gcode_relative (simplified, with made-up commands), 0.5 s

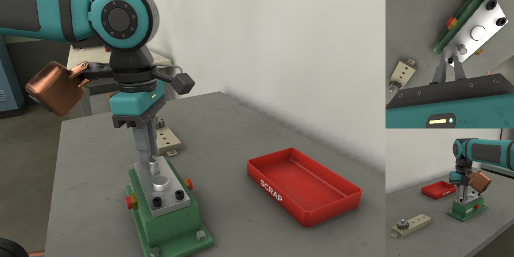R 419 -239 93, 0 0 -100, -72 -69 0, 19. Camera 279 -636 323, 47 78 -42, 84 -54 -7

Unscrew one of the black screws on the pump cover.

G91 G1 X-0.1 Y-0.6 Z0.0 A-0.2 B0.2 C-51.1 S18.7
